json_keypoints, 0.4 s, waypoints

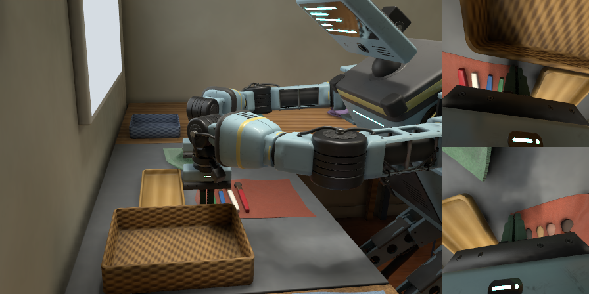R 613 -106 13, 0 0 -100, -100 4 0, 2. L 622 107 13, 0 0 -100, 100 -4 0, 3. Base. Camera 719 987 472, -14 -94 -31, -99 14 2
{"right": {"points": [613.0, -105.9, 133.5, 624.3, -106.8, 13.5, 602.2, -105.9, 13.4]}, "left": {"points": [622.6, 107.0, 133.3, 633.8, 107.1, 13.3, 610.9, 107.9, 13.4]}, "base": [0.0, 0.0, 0.000]}

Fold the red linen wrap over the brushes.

{"right": {"points": [582.1, -104.9, 176.2, 592.1, -104.8, 56.2, 571.2, -104.1, 56.3]}, "left": {"points": [590.2, 108.4, 175.1, 601.9, 108.5, 55.0, 576.8, 109.4, 55.2]}}
